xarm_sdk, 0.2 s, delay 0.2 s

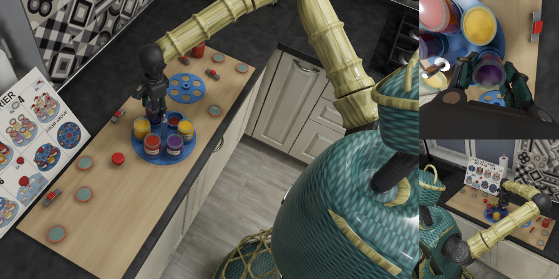R 727 -78 1014, 0 1 -100, 91 -42 0, 53. Base. Camera 234 544 2036, 22 -51 -83, -84 -54 11
arm.set_servo_cartesian([726.7, -77.6, 1013.9, -179.9, -0.3, 65.5])
arm.set_gripper_position(405)
base.move(0.0, 0.0, 0.0)

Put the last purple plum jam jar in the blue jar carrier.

arm.set_servo_cartesian([726.8, -78.0, 987.6, -179.9, -0.4, 65.5])
arm.set_gripper_position(330)
